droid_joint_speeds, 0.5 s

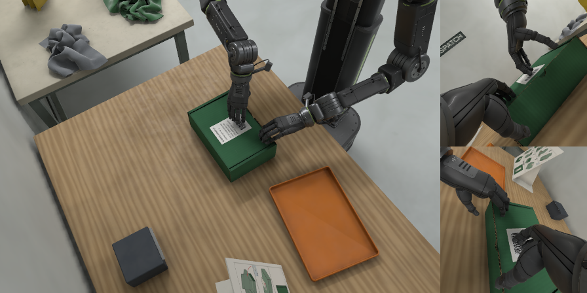R joints 56 24 -80 94 43 -66 42, 493 -4 882, -17 -7 -98, 85 50 -19, 73, tips 12 -2 105, 18 81 106, 4 85 105, -10 81 102, -23 81 90. L joints -5 19 -17 102 40 -24 -26, 500 114 850, 47 -26 -84, -73 42 -54, 59, tips 13 -4 104, 18 -75 105, 3 -76 105, -10 -75 102, -23 -75 92. Torso joints 802. Base. Camera 1013 462 1872, -32 -38 -87, -69 72 -6

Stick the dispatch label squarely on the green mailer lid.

[0.08, -0.01, 0.03, -0.27, 0.18, 0.13, -0.25, 0.15, 0.000, 0.000, 0.000, 0.000, 0.000, 0.000, 0.000, -0.006, 0.000, 0.000, 0.000, 0.000, 0.000, 0.000, 0.000, 0.00, 0.00, 0.00, -0.01, 0.00, 0.01, 0.00, 0.45, 0.000, 0.000, 0.000, 0.002, 0.002, 0.001, 0.001, 0.004, -0.001, 0.000, 0.000, 0.000, 0.000, 0.000, 0.000, 0.002, 0.000, 0.000, 0.000]
